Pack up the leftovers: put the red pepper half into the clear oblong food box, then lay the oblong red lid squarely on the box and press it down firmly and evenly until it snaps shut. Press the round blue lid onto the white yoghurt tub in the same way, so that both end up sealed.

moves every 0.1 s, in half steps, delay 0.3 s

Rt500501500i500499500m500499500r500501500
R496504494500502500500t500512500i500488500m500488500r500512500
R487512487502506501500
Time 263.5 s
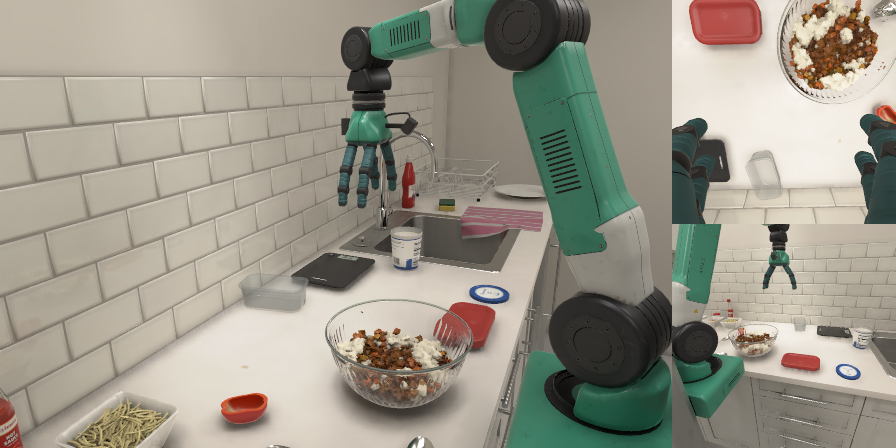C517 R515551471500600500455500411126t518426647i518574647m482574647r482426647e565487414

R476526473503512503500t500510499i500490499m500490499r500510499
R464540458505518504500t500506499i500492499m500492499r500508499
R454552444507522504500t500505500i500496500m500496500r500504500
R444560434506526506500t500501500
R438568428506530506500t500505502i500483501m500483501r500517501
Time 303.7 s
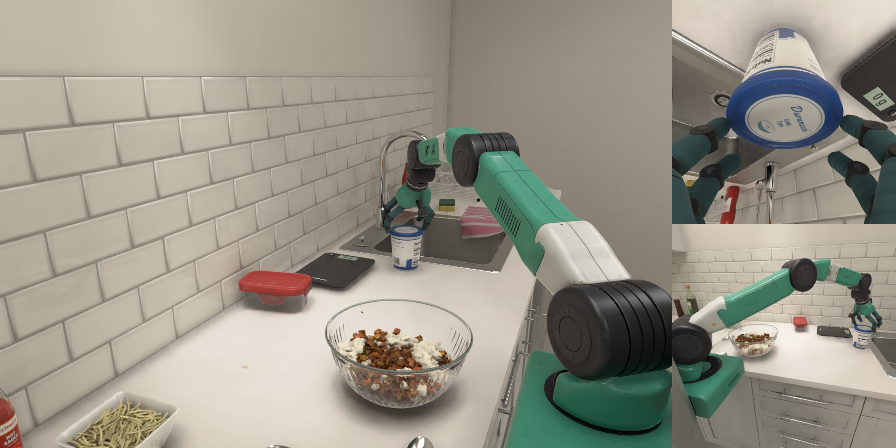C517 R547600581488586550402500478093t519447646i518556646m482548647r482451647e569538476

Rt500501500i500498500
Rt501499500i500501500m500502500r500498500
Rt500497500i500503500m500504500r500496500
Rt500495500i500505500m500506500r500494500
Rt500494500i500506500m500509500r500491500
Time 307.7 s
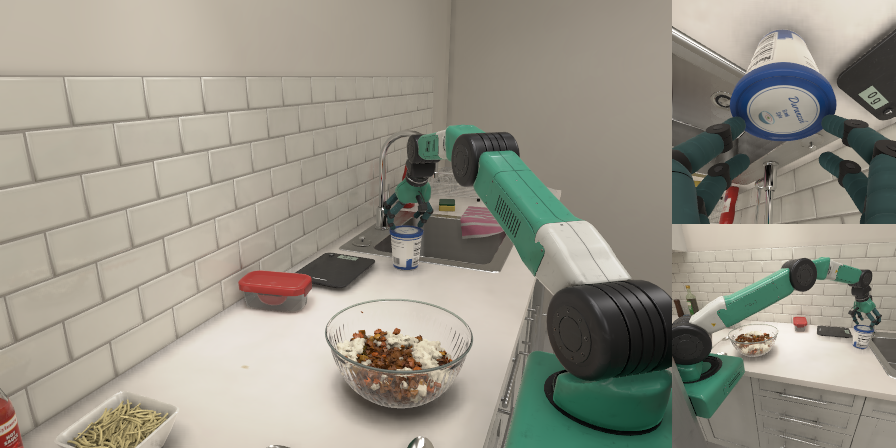C517 R547596580488587548403500477068t519458647i518542647m482541647r482459646e569537475

R507458460
R505470472
R502486488
hold
hold
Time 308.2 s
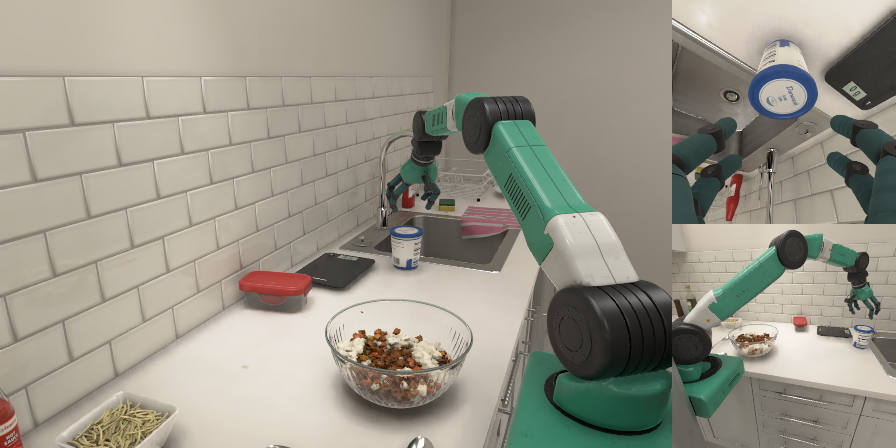C517 R549581570489586549403500477080t519452647i518548647m482547646r482452646e571520465

hold
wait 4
R501500498
hold
hold
hold
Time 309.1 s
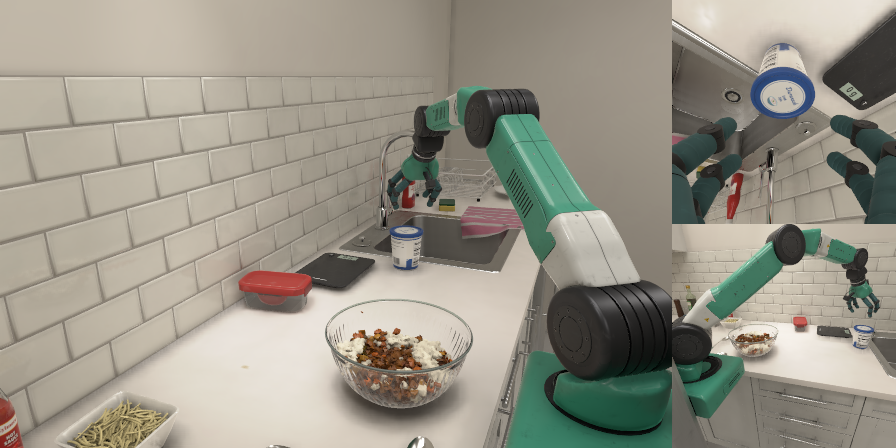C517 R549579568489587549403500477080t519452647i518548647m482547646r482452646e572518464

hold
hold
hold
hold
hold
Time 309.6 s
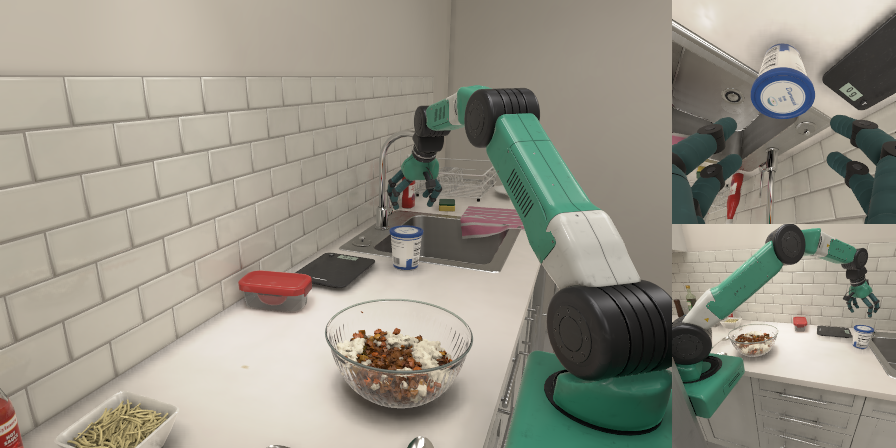C517 R549579568489587549403500477080t519452647i518548647m482547646r482452646e572518464

hold
hold
hold
hold
hold
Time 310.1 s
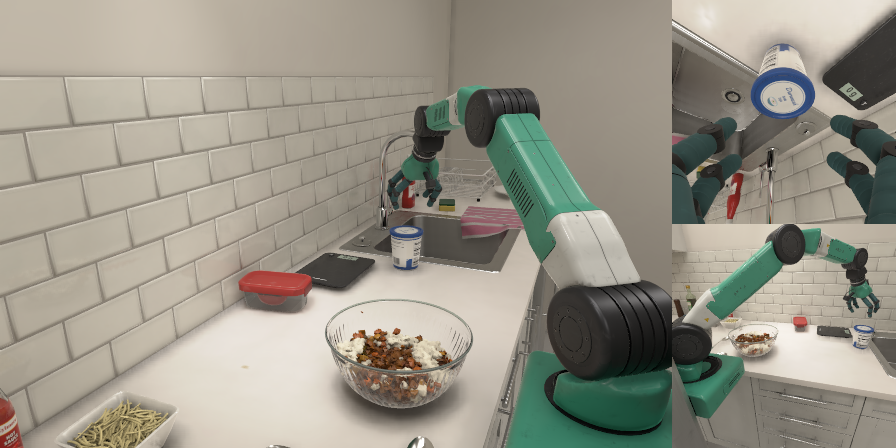C517 R549579568489587549403500477080t519452647i518548647m482547646r482452646e572518464

done
